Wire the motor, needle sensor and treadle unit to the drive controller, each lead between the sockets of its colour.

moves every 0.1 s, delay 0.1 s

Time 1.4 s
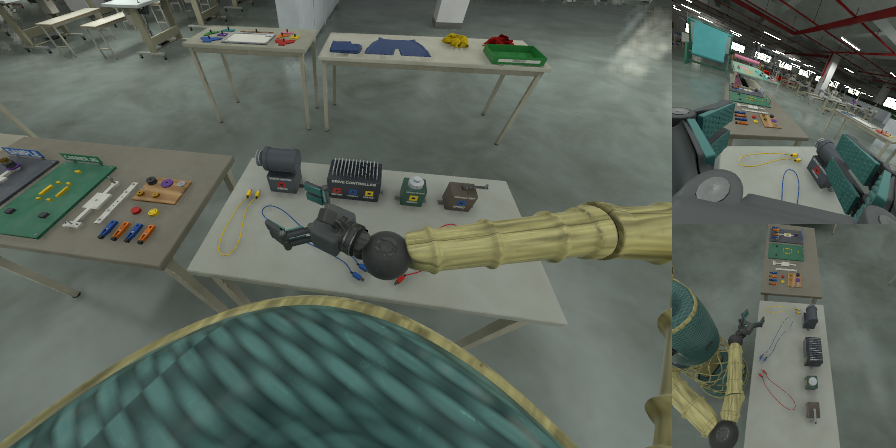C552 R472597331417507555555495584112e638569293 E534552

hold
B500500503
B500500511
B500500523
R498500501 B500500535
B500500545
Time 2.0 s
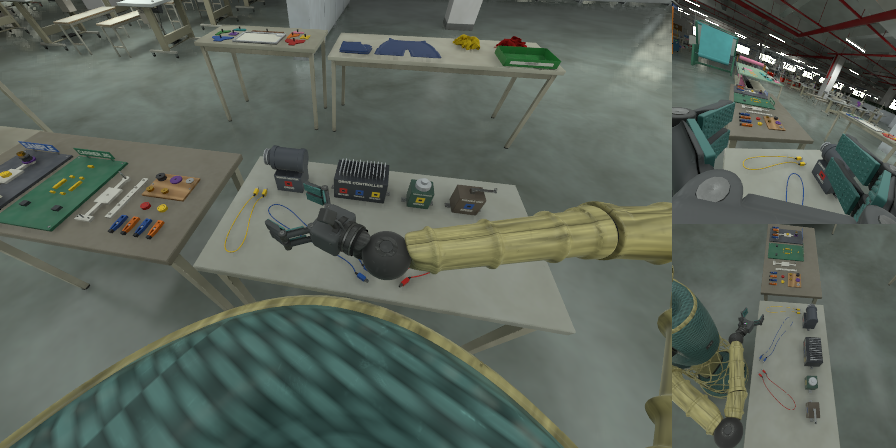C552 R472597331417507555555495584112e637569293 E534552

B500500554
B500500563
R499500500 B500500569
B500500574
B500500577
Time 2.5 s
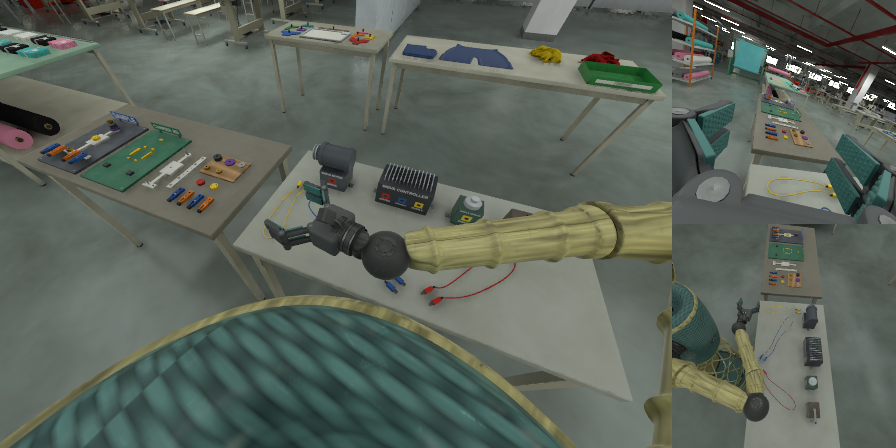C552 R472597331417507555555495584112e639569289 E534552

R499500499 B500500578
B500500578
B500500576
B500500572
B500500566
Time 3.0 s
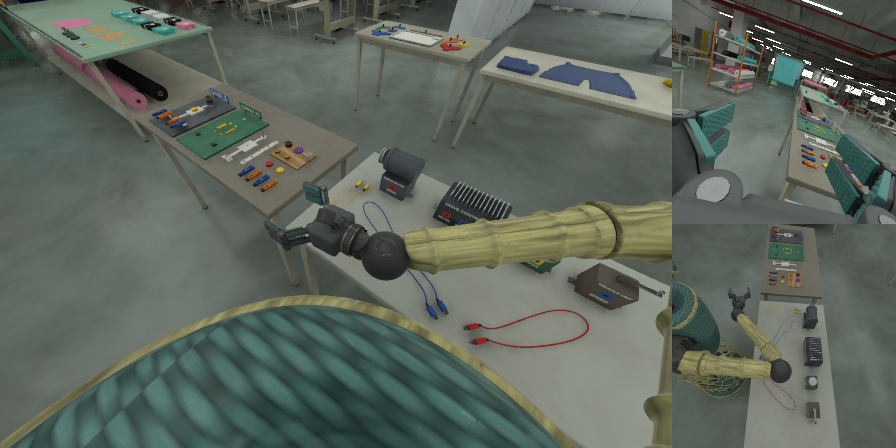C552 R472597331417507555555495584112e639569289 E534552

R500500500 B500500558
B500500550
B500500540
R501500500 B500500529
B500500518
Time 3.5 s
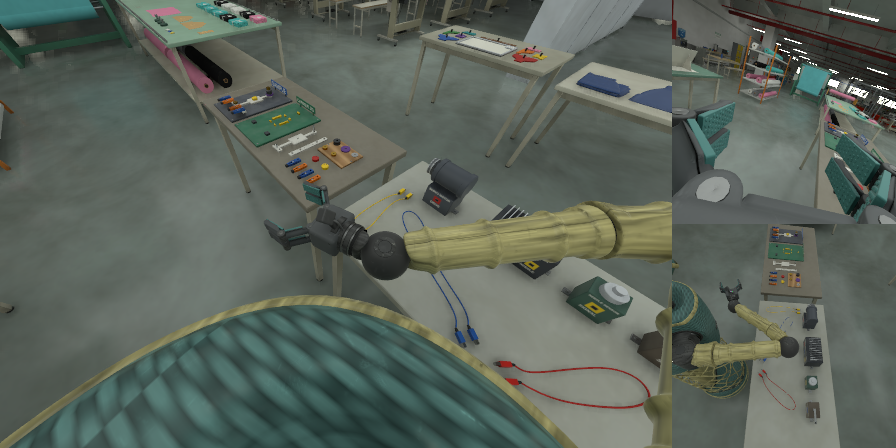C553 R472597331417507555555495584112e638569293 E534552

R501499499
R501499499
hold
hold
hold
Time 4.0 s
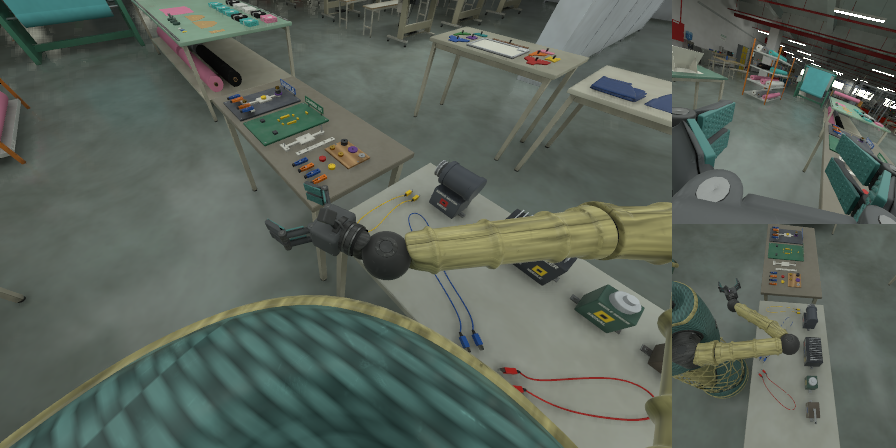C552 R472597331417507555555495584112e638569293 E534552

E497500
E480501
E450502
E415503
E387504
E373504
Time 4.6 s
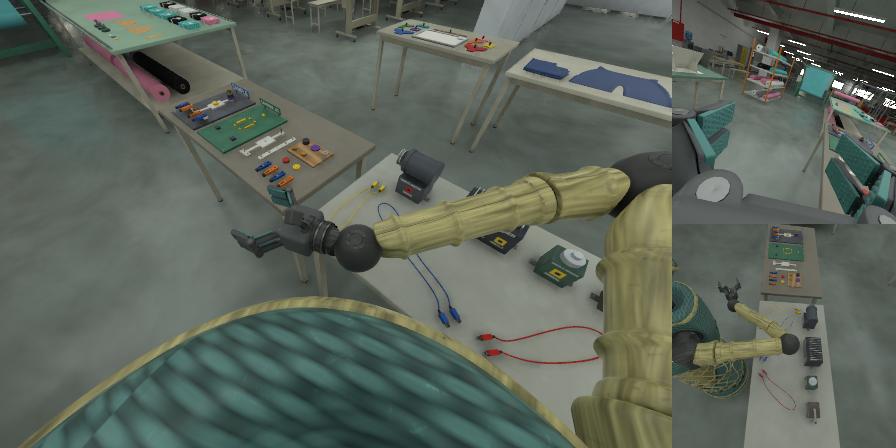C553 R443596319404507528528495596112e612569331 E517553

E375504
E393503
E425502
hold
hold
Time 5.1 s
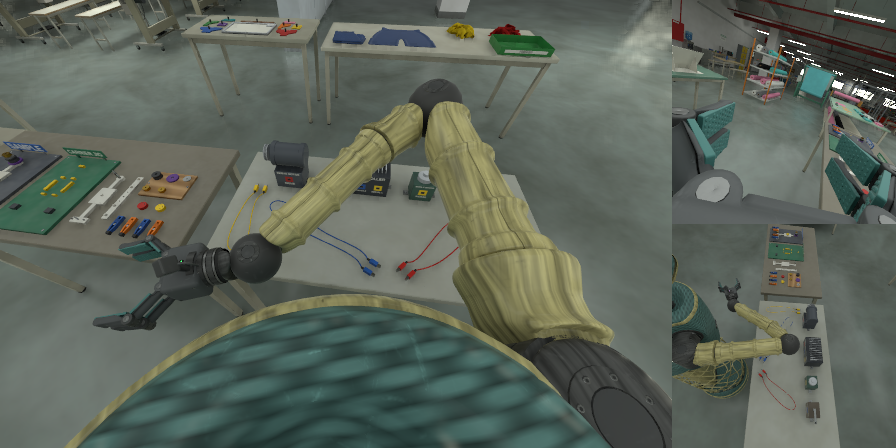C554 R405596281403507478477495597112e547568374 E488554

hold
hold
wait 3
R500500500
R501503502501500499500
R502507505502500498500
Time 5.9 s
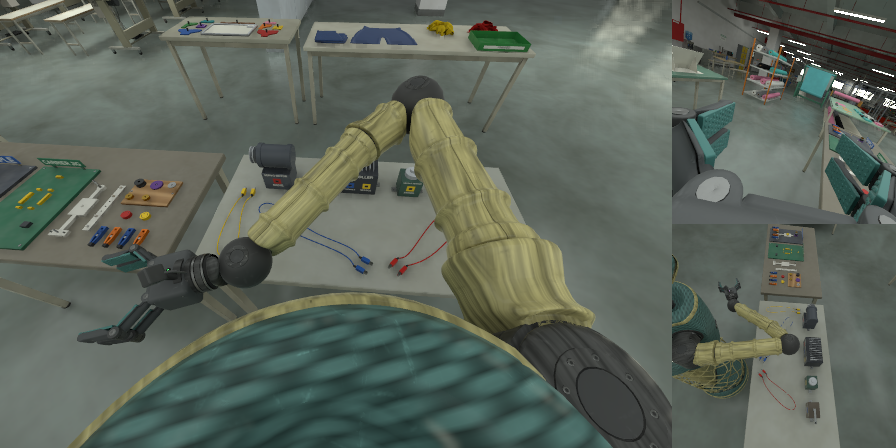C554 R403596277404507474474495596112e542568375 E486554

R503512509503499498500
R505517514505498496500
R508522519506498495500
R511525522507498494500
R514530526508498493500
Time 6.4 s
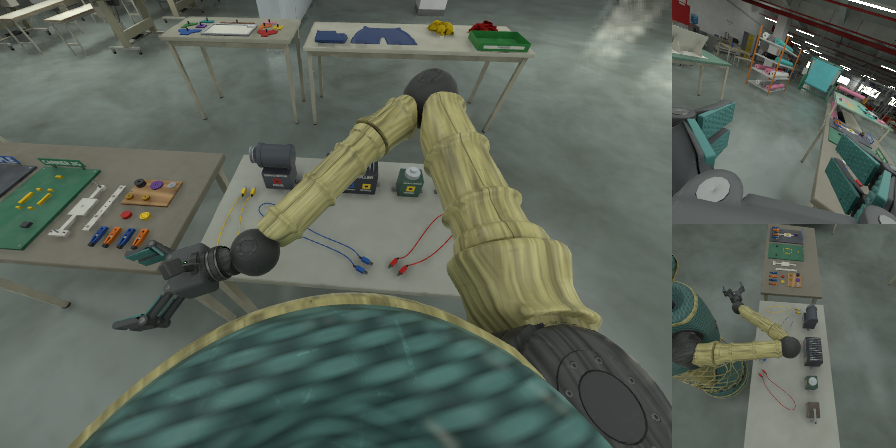C554 R406605285405516473471489595112e548565375 E486554

R517533531509498492500
R522535536509497491500e531482496
R528536538508496490500e535480495
R534537542508496489500e535478492
R539538544508496488500e537476491
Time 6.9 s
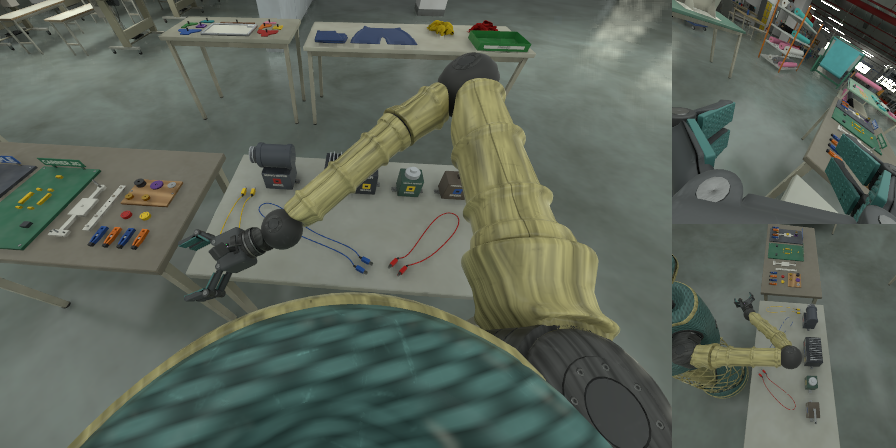C554 R421626306411536471462478590112e569556373 E486554

R545537546508496488500
R552535546507496488500
R558533545505495489500
R563530544503495489500
R568527540502495489500
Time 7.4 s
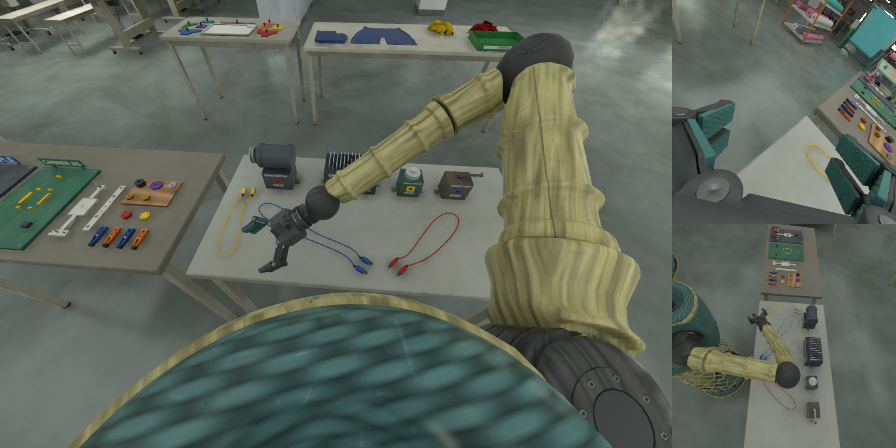C554 R446643328421554470452477584112e588548367 E486554

R572524536501495490500e541477477
R574521531500495491500
R575517526498495492500
R575514520497495494500e539488473
R574512514496495495500e537490473
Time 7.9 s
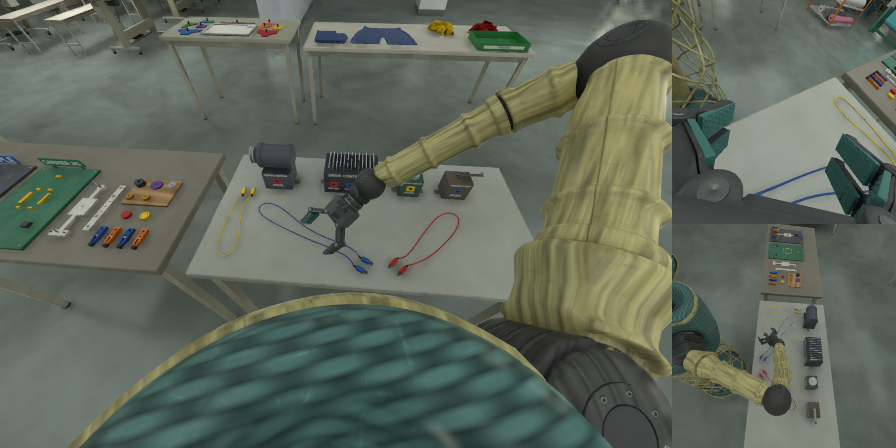C554 R486654346433564463442485580112e613541354 E486554

R572510508494496496500e535493473
R568508502494496498500e533497473
R564506498494496500500e533500472
R560504494493496501500e529502474
R555503491493496501500e525503476
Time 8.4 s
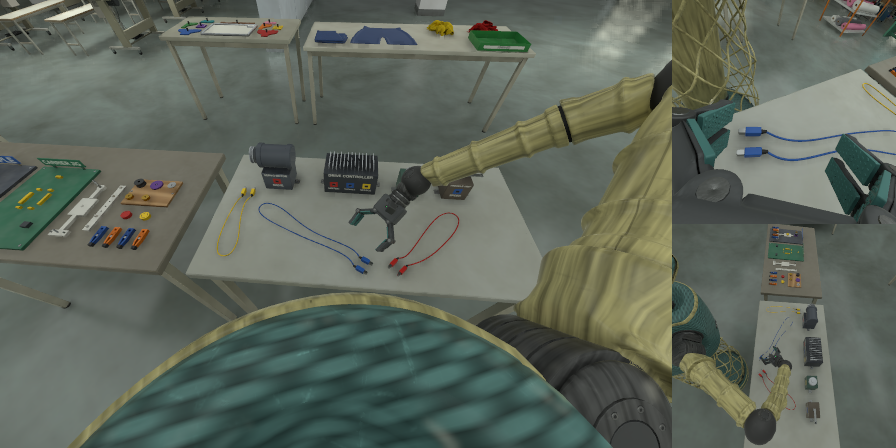C554 R524659348437561452436494577112e635539338 E486554

R549502489493496502500e522504478
R543502488493497503500e520506480
R537501487494497504500e517506482
R533501487494497504500e515507484
R527501488495498503500
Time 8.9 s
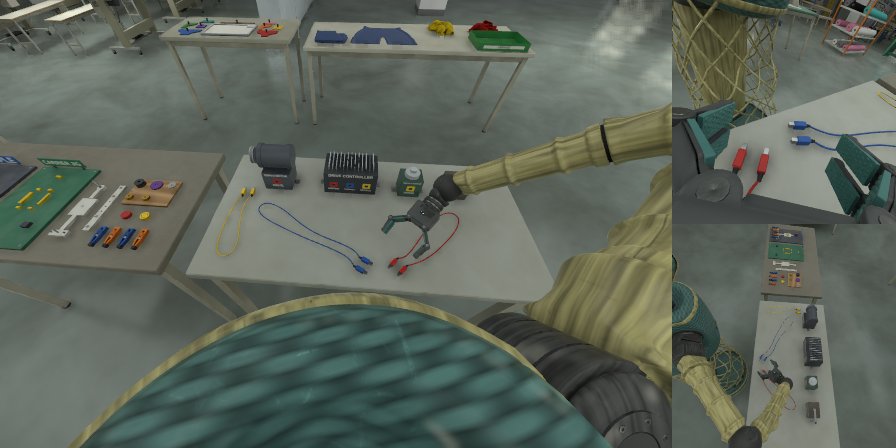C554 R549660342436550442432499574112e648542325 E486554

R521500490496498503500
R516500491497498503500
R512500493497499502500
R507500495498499501500
R503499498
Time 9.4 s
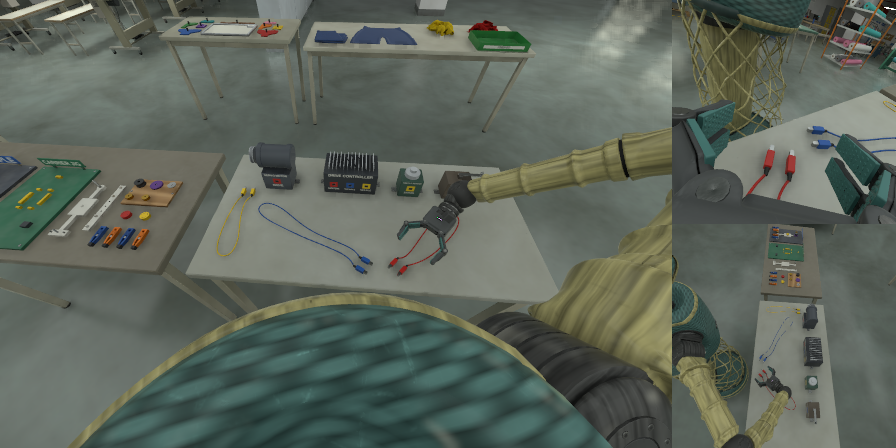C554 R559660337434543438431500572112e655546318 E486554

hold
hold
hold
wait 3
R498500499
hold
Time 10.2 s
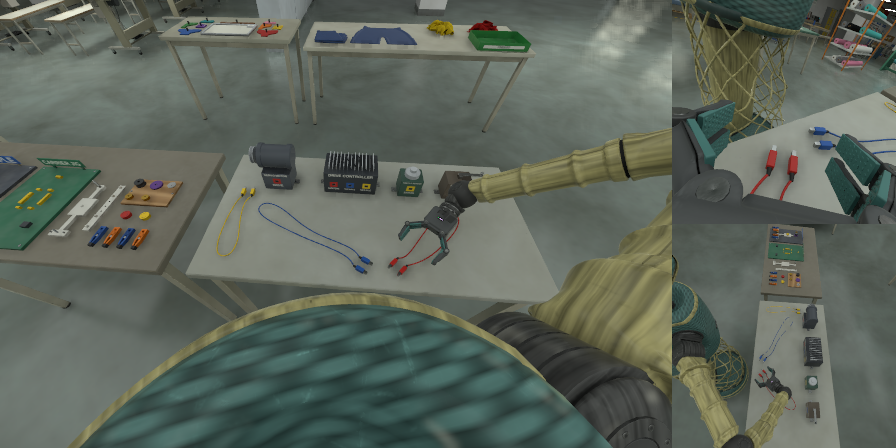C554 R559660337435542437431500572112e655546318 E486554

R499499500
hold
hold
R499509499500500500460
R499517499500500500460
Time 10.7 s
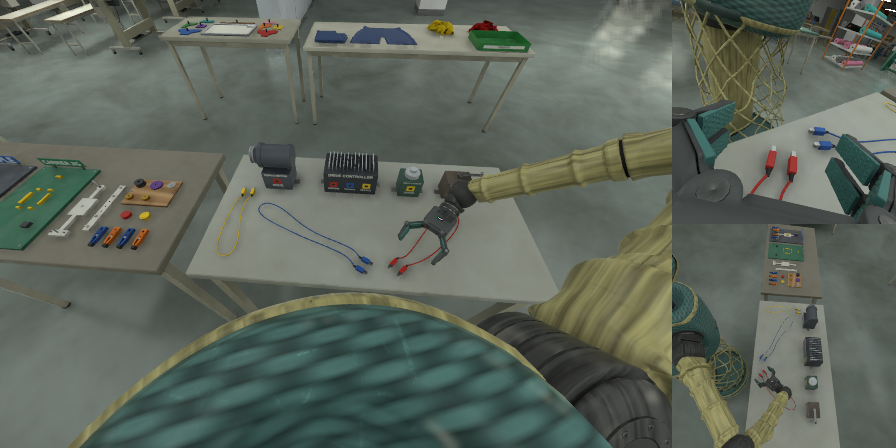C554 R559660337435542437430500572112e655546318 E486554

R499520500499500500460
R500517501500500500460
R500513500500500499462
R499508499
R499504499
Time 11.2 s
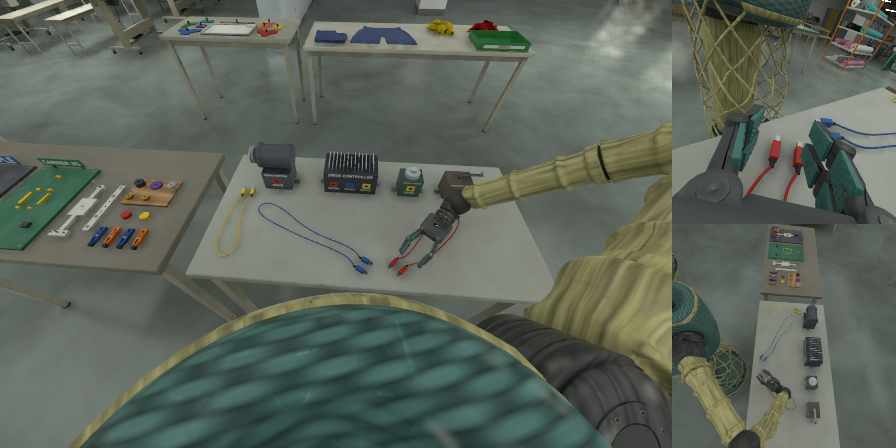C554 R559669337435542436430501572048e652550323 E486554

hold
hold
hold
R495509496501501500490
R492519493
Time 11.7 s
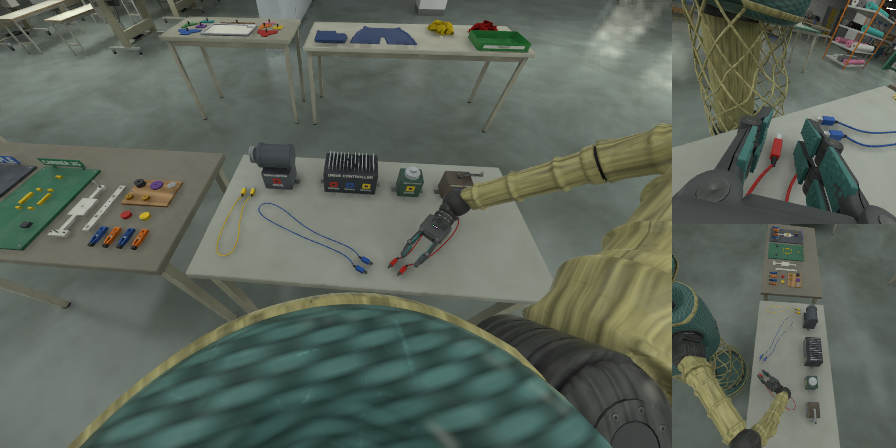C554 R559670337435542437430500572038e651551324 E486554

R494521494
R498517498
R499512499
R499507499
R499502500
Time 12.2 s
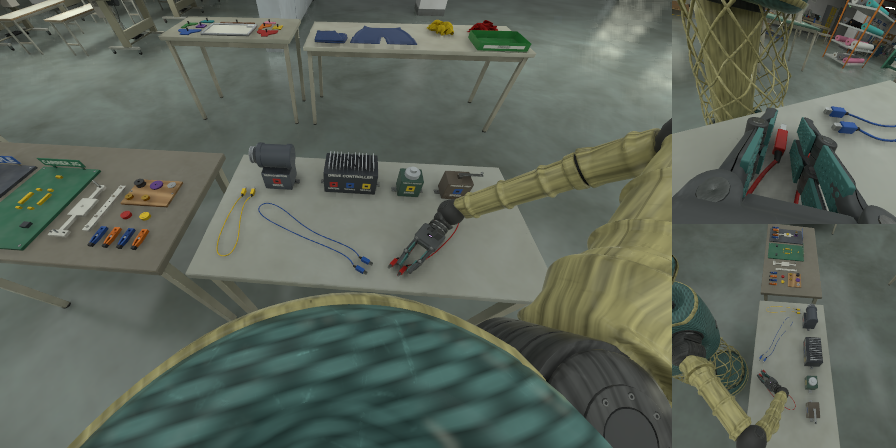C554 R557680335435542437431500572028e648556330 E486554

hold
R500500500500500500472
hold
hold
hold
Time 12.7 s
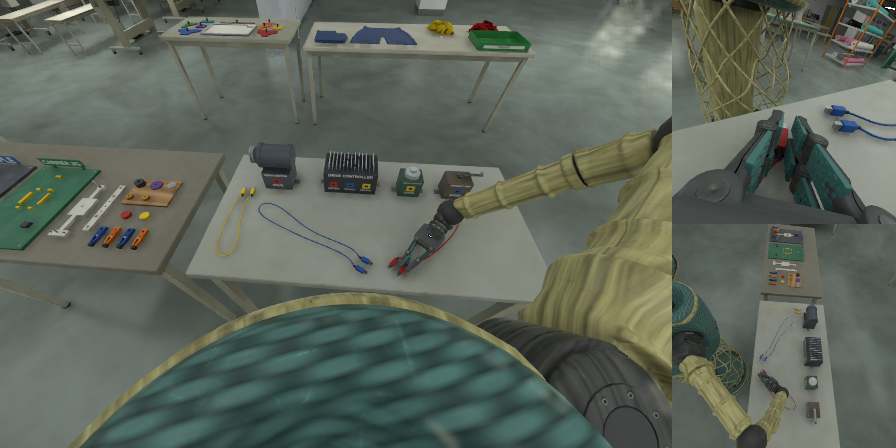C554 R557680335435542437431500572013e648556330 E486554

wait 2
R494491502503503500500
R489484505506507500500e517493478
R485482508510510499500e521494471
R483485509512513499500e521496469
R479488511512514498500e517494474
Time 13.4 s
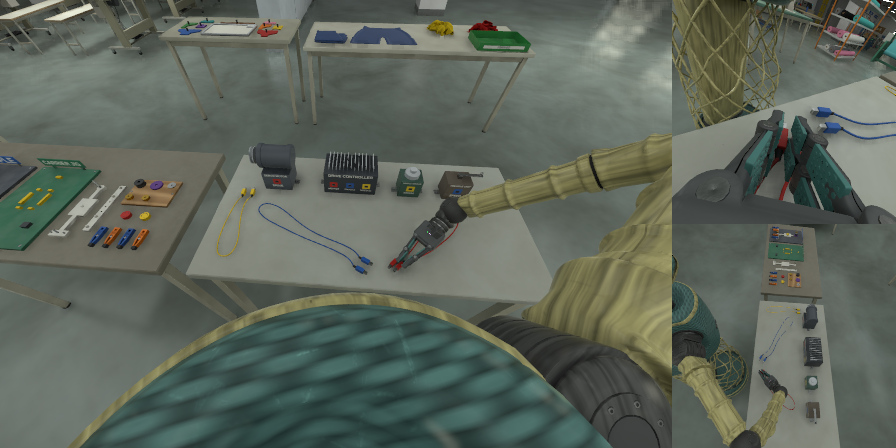C554 R553675337430548447437494578013e654554322 E486554

R477488513512515497500e512491480
R474489515512514496500e506488489
R470489516512515495500e497488499
R466490518512515494500e489484510
R463490520511515494500
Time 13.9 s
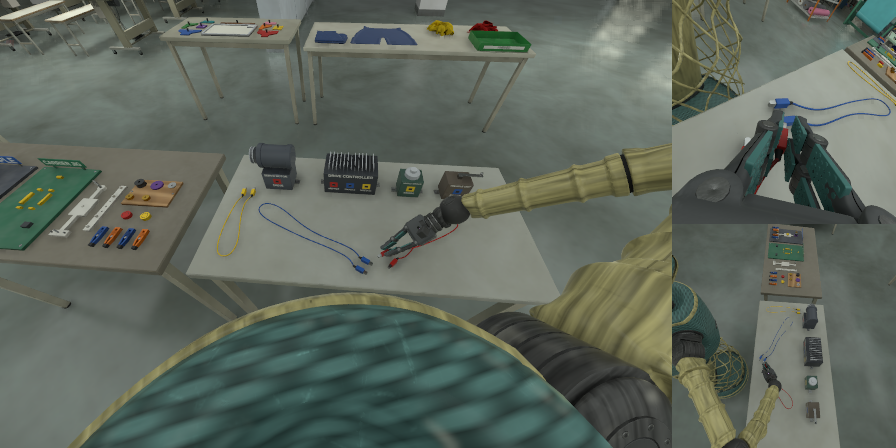C554 R540669345423561479459478589013e658549315 E486554

R459491523510515494500
R456492524510515493500
R453493525510515494500
R451494526509515494500
R451495526509515495500
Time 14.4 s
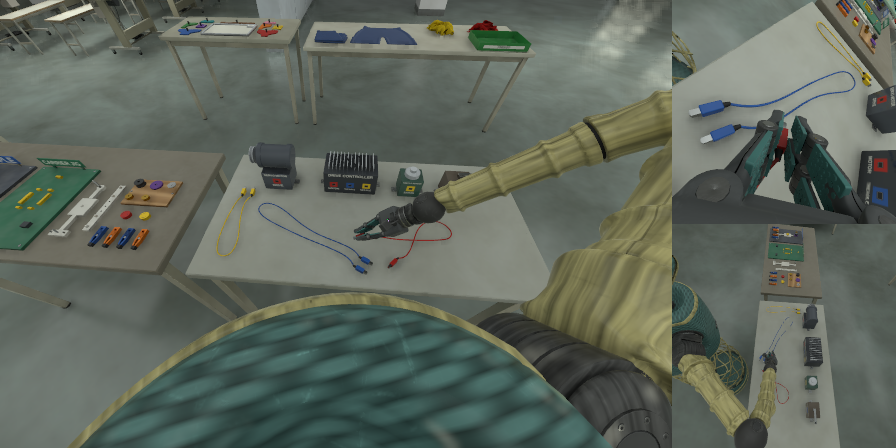C554 R518664357430570512481465592013e640538333 E486554

R450496526509514496500e433488547
R450498526509514497500e430493544
R449499527509514497500e427497540
R450499527509514497500
R451500526510514497500
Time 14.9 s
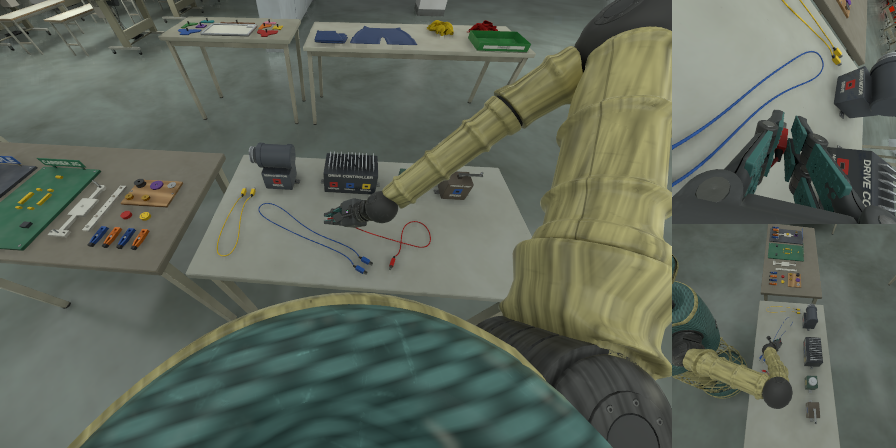C554 R489662373444571543504450587013e596531360 E486554

R451501527511514497500
R452502526512515497500
R454503525512515496500
R456503523513514496500
R459503522513514495500e424514507
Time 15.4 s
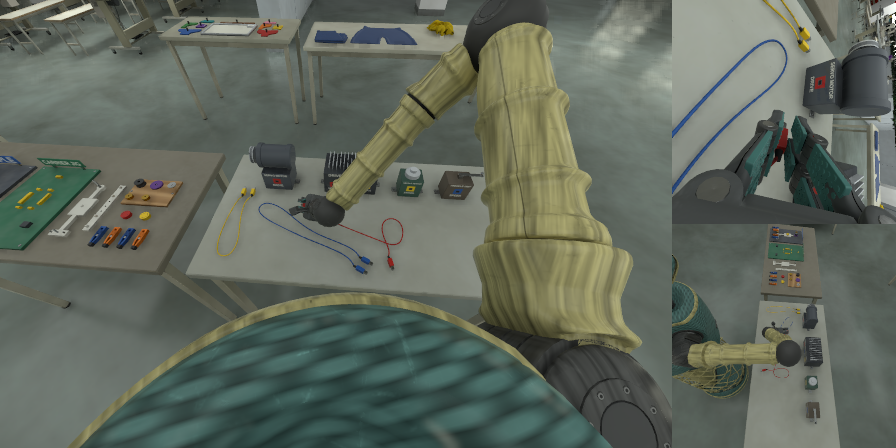C554 R467662386461563567520435573013e563534369 E486554

R463504521513514495500e428517503
R465505519513514494500e430518499
R469506517512514493500e435521496
R472506515512513492500
R474505514512513492500
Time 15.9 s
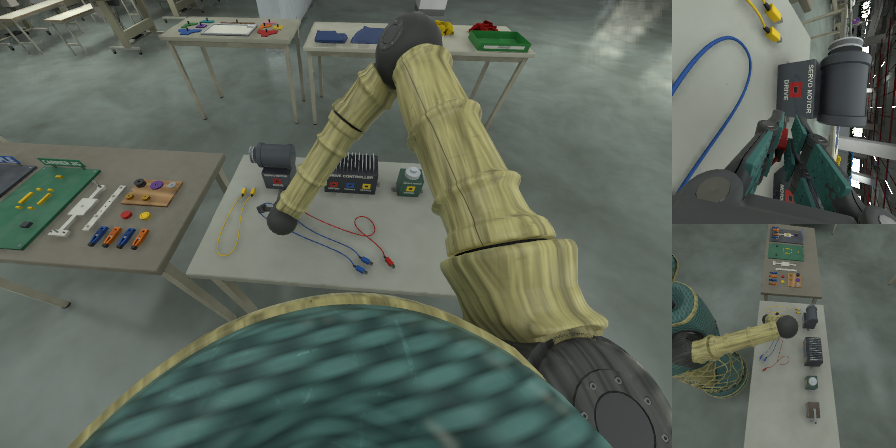C554 R448664398488548587528418549013e527543370 E486554

R476506513511513492500
R479506512511513491500
R482506511510513490500
R484507509510513490500
R486507508509513489500
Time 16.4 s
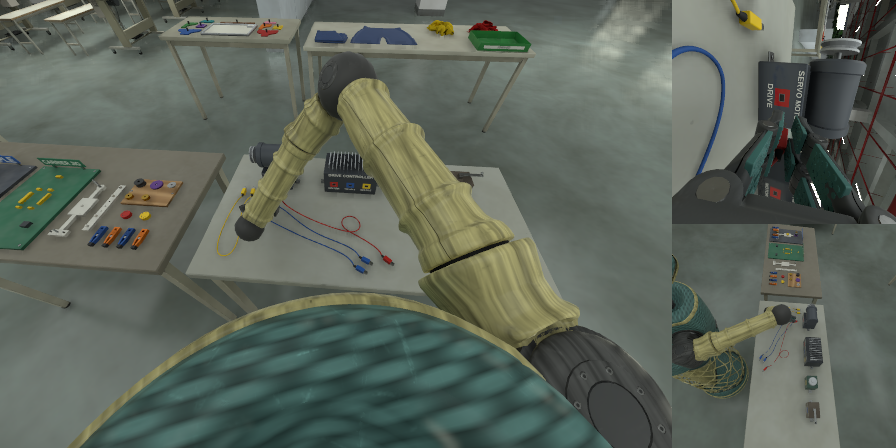C554 R437666406516528595523406524013e501556365 E486554

R488507507508513489500
R490507506507513489500
R493507505507513489500
R495507504505511490500
R497508504503507493500
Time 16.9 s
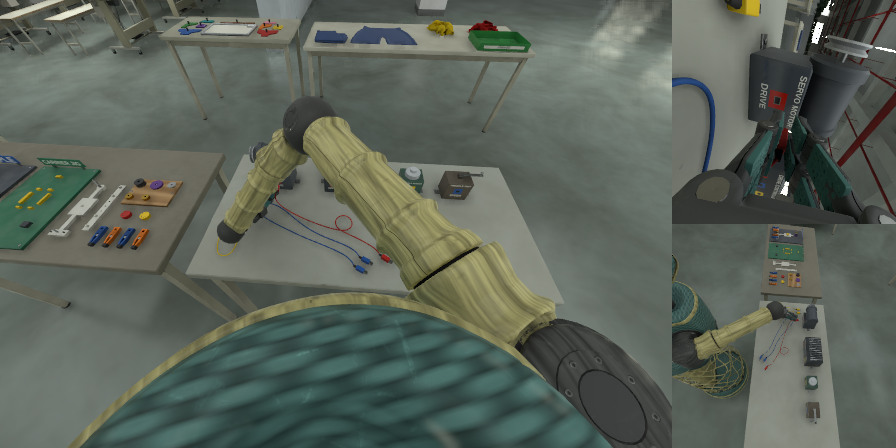C554 R432669410543508590507400506013e483572357 E486554

R498505502502504497500
R499502500501501499500
hold
hold
R496504505
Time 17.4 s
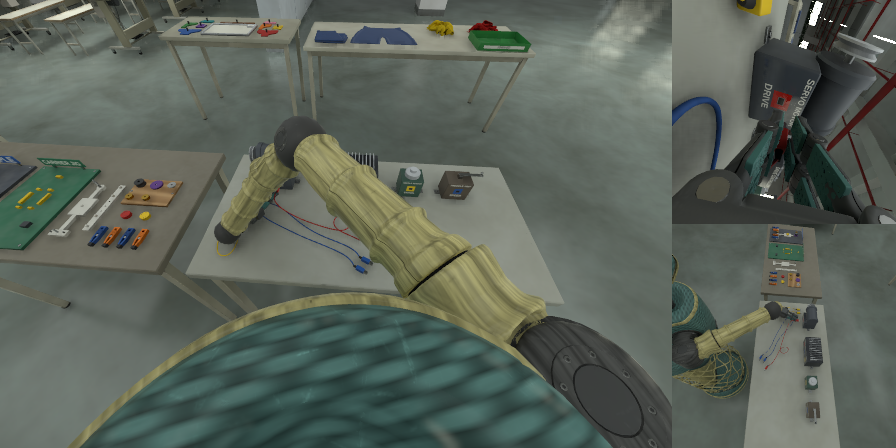C554 R431672411550502587500400502013e479578354 E486554

R492507511
R492508514
R494506514499499501500
R497503511
R500500508
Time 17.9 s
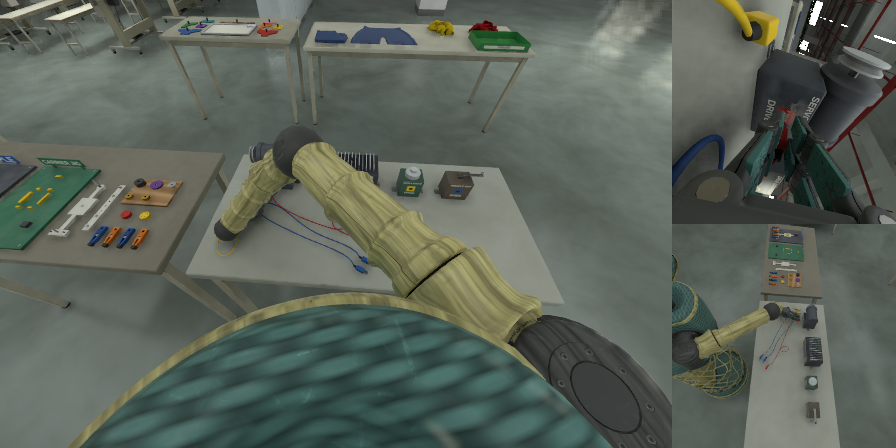C554 R428675417550502587501400502013e478583353 E486554

R501500506
R500500506
R500500506
R500500505
hold
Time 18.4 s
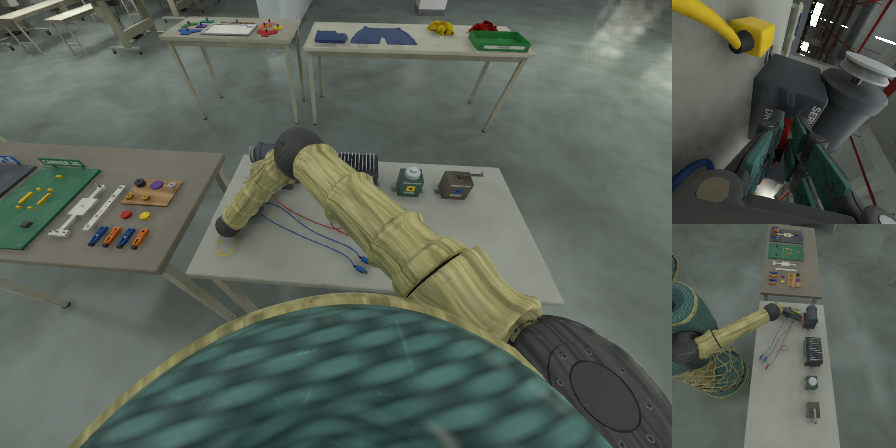C554 R428675420550503587501400503013e478584353 E486554

hold
hold
hold
R501500506
R501500510
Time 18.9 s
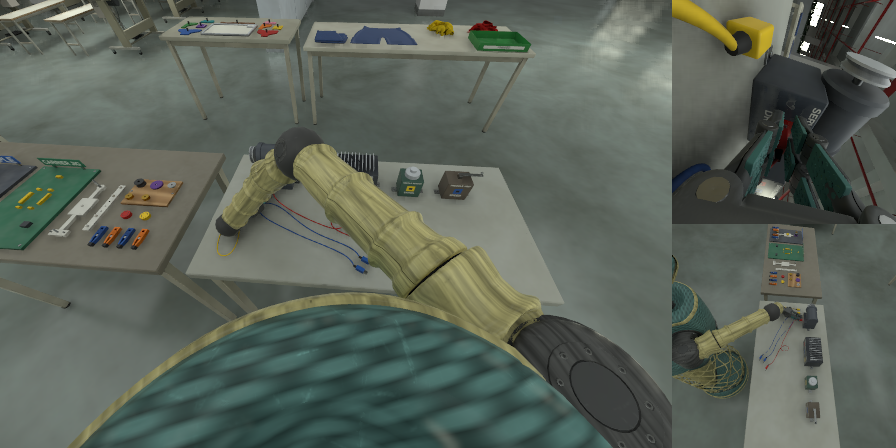C554 R428675421550503587501400503013e478584353 E486554

R502500513
R502500516
R502500514
hold
R501499506
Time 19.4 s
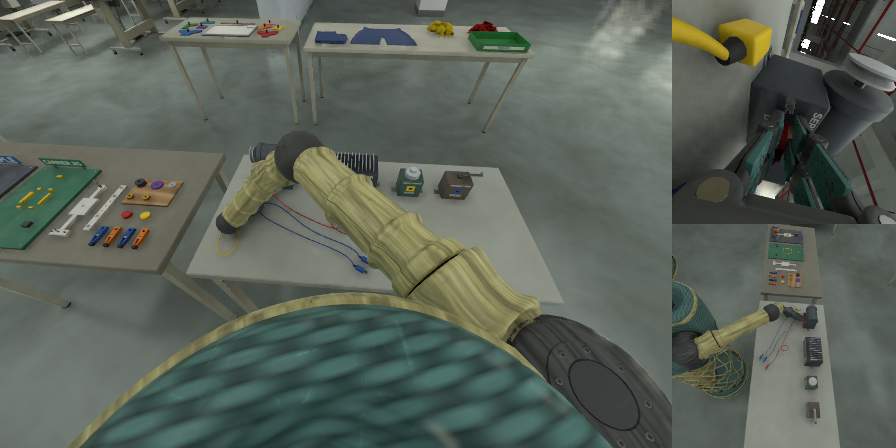C554 R428675424551503586501400503013e478586354 E486554

R501499501
R501499499
R500499498
R500499498
hold
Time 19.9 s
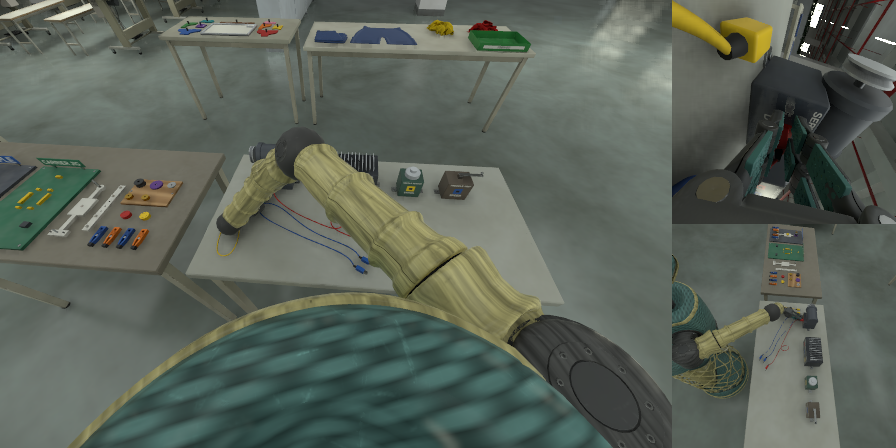C554 R428675422549503587501400503013e478584353 E486554

R499499498
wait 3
R499500499501500499515
hold
R500499499500500500500
hold
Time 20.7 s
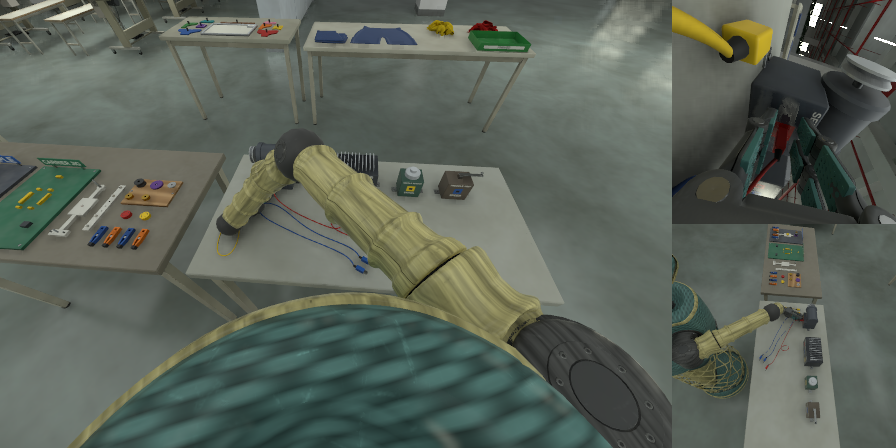C554 R428675423549502587501400502028e478585353 E486554

R501500499
R497499494
R492498489
R489495485
R489491483
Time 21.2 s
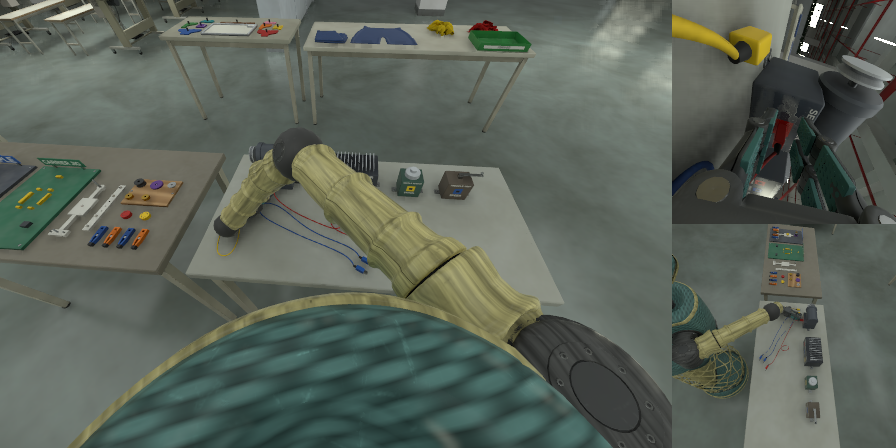C554 R426674419549503587501400503028e477584353 E486554

R491479483
R493470486
R497477493
R499491498
hold
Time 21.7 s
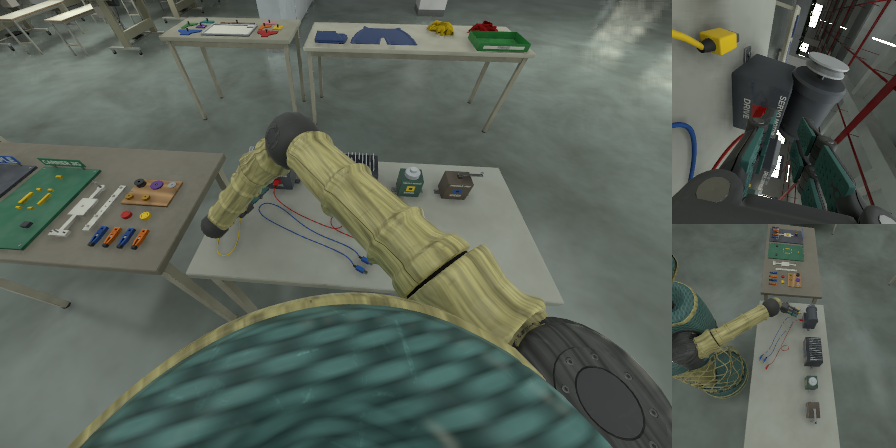C554 R423664413549503587501400503028e476575353 E486554

hold
R506500497498496503500
R512499494496491507500
R517497493495488511500
R519498492493487512503
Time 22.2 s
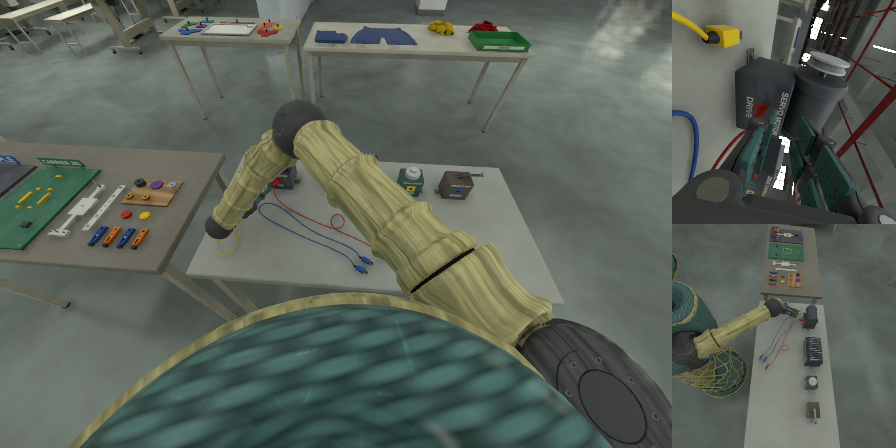C554 R427664411538511592510401508028e483567357 E486554

R520499491492487511500
R521499489491487511500
R523498488490487511500
R525498488490487510500
R526499487489487510500
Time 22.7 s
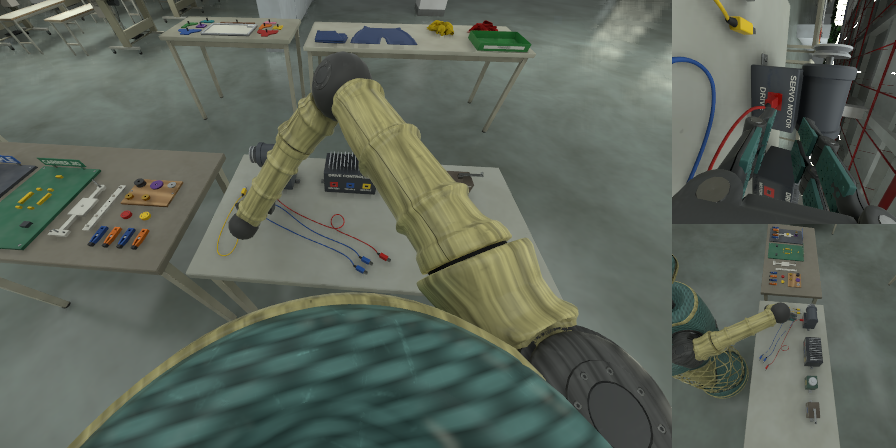C554 R437663405513530594524406526031e500554364 E486554

R527499486489487509500
R529498486488487508500
R528499486488487507500
R518500491493492505500
hold
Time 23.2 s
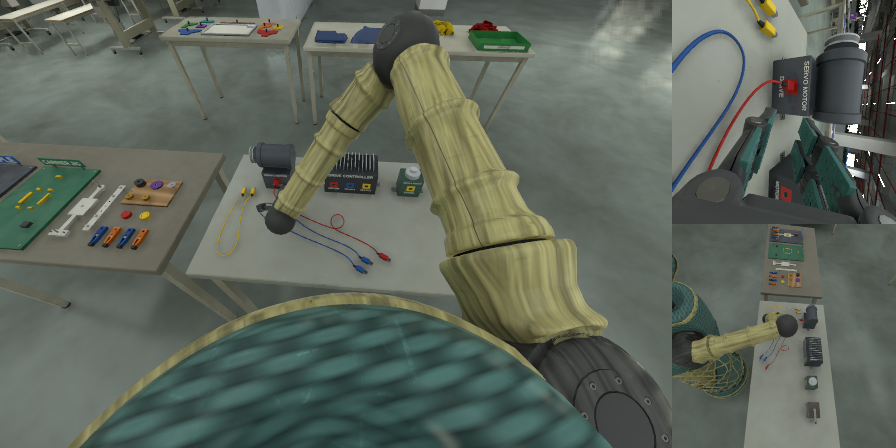C554 R451662398486548586528418550031e528541370 E486554

R499501500
hold
R501496498
R501478492
R498458485e505464490
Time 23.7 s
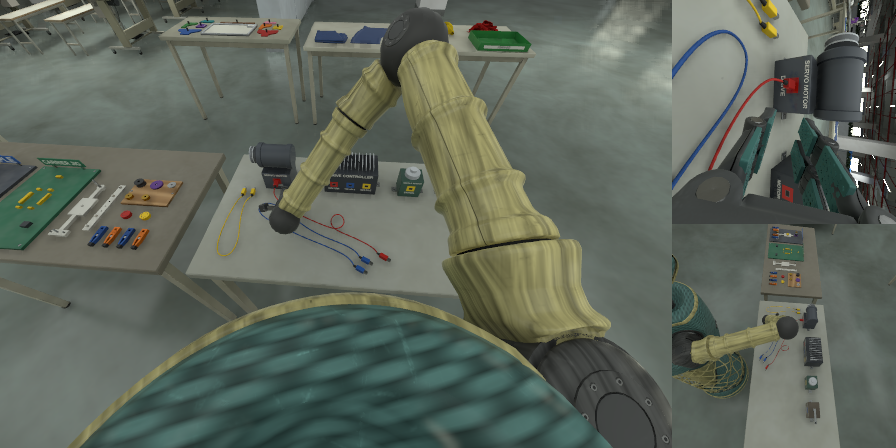C554 R452661397485549586528419551031e532540370 E486554

R497448481e506456486
R497447480
R497448481
R498448482
R499448481
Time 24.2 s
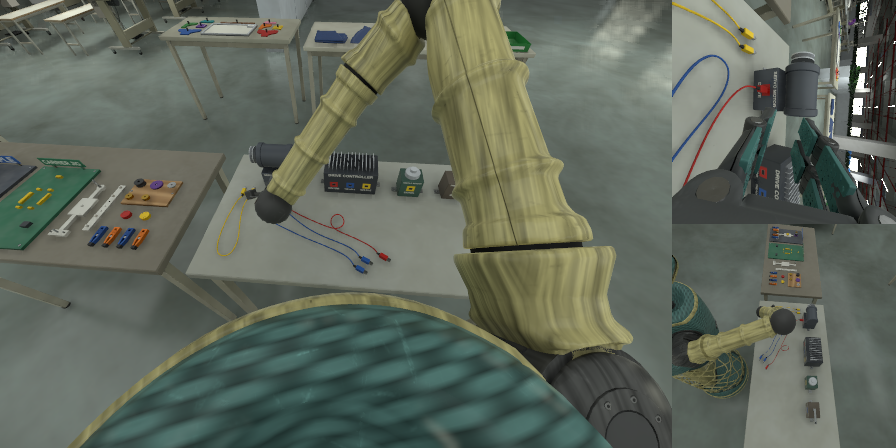C554 R450634386485549586528419551031e536520363 E486554

R499451482
R499469489
R499490497
hold
R499501501
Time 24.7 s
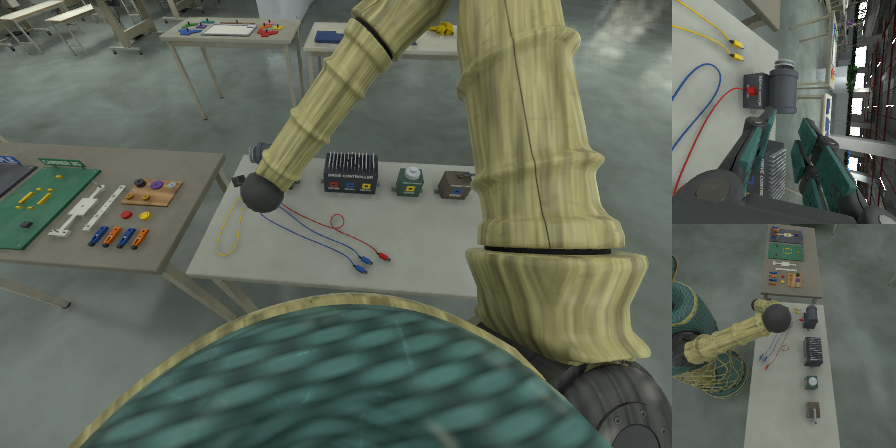C554 R450617381485549586528419551031e541505356 E486554

hold
B500500493
B500500480
R501500501 B500500464
R503500500 B500500451
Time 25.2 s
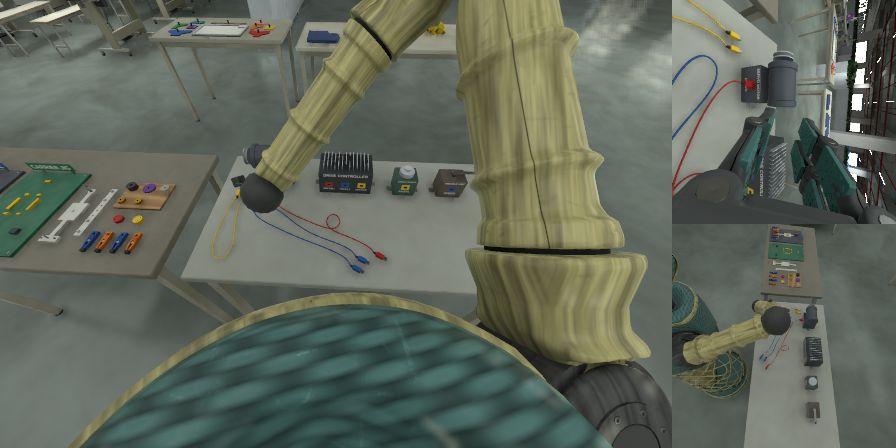C554 R450618381485549586528419551031e541505356 E486554

B500500441
B500500433
R500500500 B500500428
B500500427
B500500428
